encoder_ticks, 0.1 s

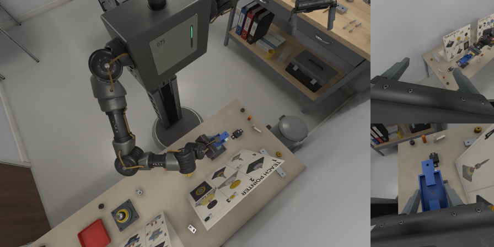R joints 40 27 -55 100 -65 -18 -133, 453 -36 952, 4 66 -75, 100 -6 0, 59. L joints -35 79 77 125 -70 23 -101, 420 448 1351, 67 -52 -53, -70 -69 -20, 110. Torso joints 901. Base. Camera 579 -297 1837, -33 22 -92, 64 77 -4
2498,2359,1419,3184,1313,1846,529,59,1655,2943,2922,3473,1252,2304,902,110,901,0,0,2048

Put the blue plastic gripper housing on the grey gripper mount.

2501,2356,1418,3180,1314,1846,528,49,1655,2943,2922,3474,1252,2305,902,110,901,0,0,2048
